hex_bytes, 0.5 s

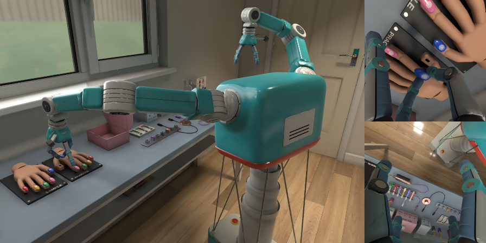R 328 188 1310, 0 100 0, -82 0 -57, 126, tips 0 -73 123, 72 0 123, 0 72 123, -72 0 123. L -463 479 842, -13 99 8, -61 -1 -79, 12, tips 0 12 124, 85 0 117, 0 -13 123, -88 0 116. Base. Camera 560, 0 37 93, 100 0 0

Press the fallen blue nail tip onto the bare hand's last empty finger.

8008008008008008000008008008008008008008008008008008008007D985E834801802816FFF800800800800800800800800800800800800800800800
